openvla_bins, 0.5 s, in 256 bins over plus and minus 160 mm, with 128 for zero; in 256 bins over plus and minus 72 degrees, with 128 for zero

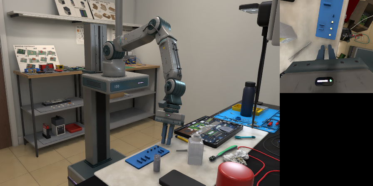R 107 198 872, -17 98 -8, -87 -11 48, 12. Base. Camera 409, 2 -97 -23

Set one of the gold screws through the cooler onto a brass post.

128 132 129 128 128 128 28 128 128 128
